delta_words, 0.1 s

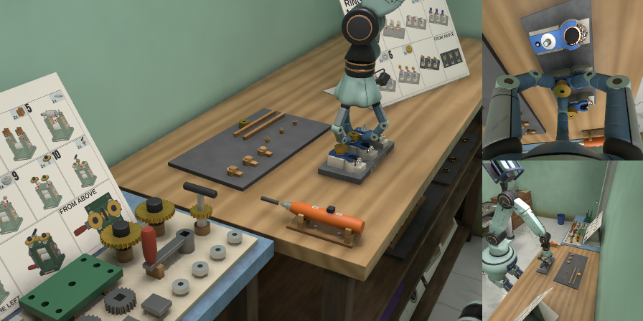R 229 536 1130, -1 100 1, 22 1 -98, 29, tips 0 -22 133, 19 11 133, -19 11 133. Base. Camera 584, -1 46 89, 100 2 0

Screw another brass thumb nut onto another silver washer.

R right 0 ccw 27 close 11t500505500i495497500m505497500 B500500500
